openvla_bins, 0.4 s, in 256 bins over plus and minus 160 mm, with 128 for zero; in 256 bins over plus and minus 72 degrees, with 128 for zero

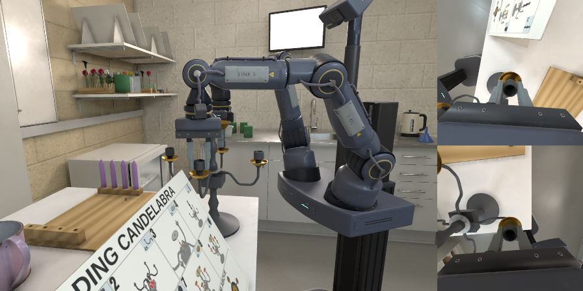R 11 -9 933, 2 98 20, 17 -20 96, 28. L -49 49 659, 1 98 20, -100 2 -5, 28. Base. Camera 1330, -1 -98 -20

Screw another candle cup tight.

128 128 128 129 163 135 46 128 128 128 129 208 145 0 128 128 128
